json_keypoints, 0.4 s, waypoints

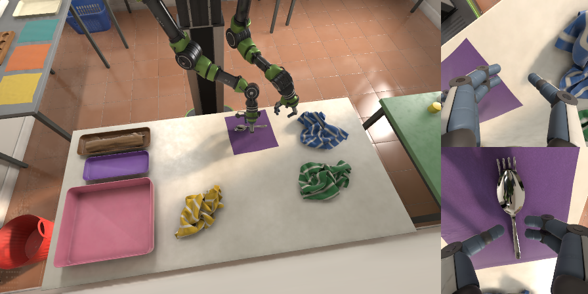R 376 208 26, -5 -1 -100, -100 0 5, 30, tips 0 -24 129, 12 23 131, -12 23 130. L 355 406 82, 0 0 -100, 55 84 0, 46, tips 0 32 146, 12 -31 147, -12 -31 147. Base. Camera 994 -20 1057, -44 4 -90, 13 99 -1
{"right": {"points": [382.4, 209.3, 146.3, 401.2, 207.6, 25.2, 351.6, 207.7, 27.7], "thumb": [0.0, -24.0, 129.2], "index": [11.5, 22.8, 130.6], "middle": [-11.5, 22.8, 130.4]}, "left": {"points": [355.6, 405.9, 201.6, 373.3, 433.2, 81.5, 337.5, 378.2, 81.7], "thumb": [0.0, 31.9, 145.7], "index": [11.5, -30.8, 146.5], "middle": [-11.5, -30.7, 147.0]}, "base": [0.0, 0.0, 0.000]}

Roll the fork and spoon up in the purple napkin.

{"right": {"points": [381.6, 208.4, 156.1, 402.0, 207.2, 35.3, 352.3, 207.2, 37.1], "thumb": [0.0, -23.4, 129.2], "index": [11.5, 22.4, 130.6], "middle": [-11.5, 22.4, 130.4]}, "left": {"points": [355.7, 405.9, 201.6, 373.4, 433.4, 81.6, 337.4, 378.2, 81.7], "thumb": [0.0, 31.3, 145.7], "index": [11.5, -30.4, 146.5], "middle": [-11.5, -30.6, 147.0]}, "base": [0.0, 0.1, 0.000]}
